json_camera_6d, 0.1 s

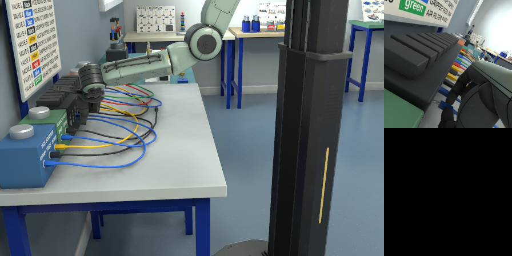R -371 -27 1409, -22 82 53, -10 -56 82, 1, tips 22 41 129, 24 67 132, 8 55 75, -14 52 67. Base. Camera 1357, -1 -94 -35
{"arm": {"position": [-0.371, -0.027, 1.409], "rotation": [-0.970, -0.126, -0.207, -0.101, -0.564, 0.820], "gripper": 0.001, "thumb": [0.022, 0.041, 0.129], "index": [0.024, 0.067, 0.132], "middle": [0.008, 0.055, 0.075], "ring": [-0.014, 0.052, 0.067]}, "base": [0.000, 0.000, 0.000]}

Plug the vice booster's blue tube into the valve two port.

{"arm": {"position": [-0.377, -0.027, 1.408], "rotation": [-0.969, -0.127, -0.210, -0.104, -0.563, 0.820], "gripper": 0.000, "thumb": [0.025, 0.056, 0.121], "index": [0.027, 0.053, 0.123], "middle": [0.008, 0.054, 0.075], "ring": [-0.014, 0.052, 0.066]}, "base": [0.000, 0.000, 0.000]}
